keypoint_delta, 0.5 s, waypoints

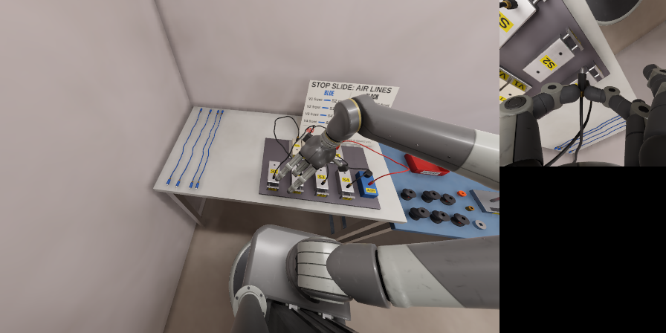R 195 554 340, -25 97 0, -71 -18 -68, 5, tips 0 -16 159, 30 94 176, 0 12 161, -30 95 176. Base. Head 13 57. Camera 1546, 0 84 54, 100 0 0

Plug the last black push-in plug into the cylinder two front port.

R541563506448479532460482533t500518487i500500500m500471479r500500500 B500500500
